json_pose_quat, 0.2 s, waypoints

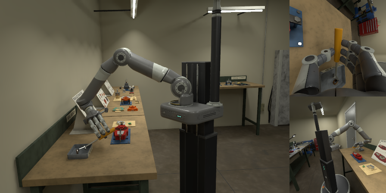R 479 -217 978, -4 82 -57, 48 52 71, 15, tips 0 -21 175, 30 17 178, 0 17 178, -30 17 178. Base. Camera 1044 966 1419, -59 -79 -17, -80 60 -3
{"arm": {"position": [0.479, -0.217, 0.978], "rotation": [0.133, -0.212, -0.861, -0.443], "gripper": 0.015, "thumb": [0.000, -0.021, 0.175], "index": [0.030, 0.017, 0.178], "middle": [0.000, 0.017, 0.178], "ring": [-0.030, 0.017, 0.178]}, "base": [0.000, 0.000, 0.000]}

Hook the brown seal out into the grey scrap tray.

{"arm": {"position": [0.471, -0.216, 0.993], "rotation": [0.141, -0.215, -0.858, -0.444], "gripper": 0.000, "thumb": [0.000, 0.005, 0.163], "index": [0.030, 0.001, 0.171], "middle": [0.000, 0.002, 0.172], "ring": [-0.030, 0.002, 0.172]}}
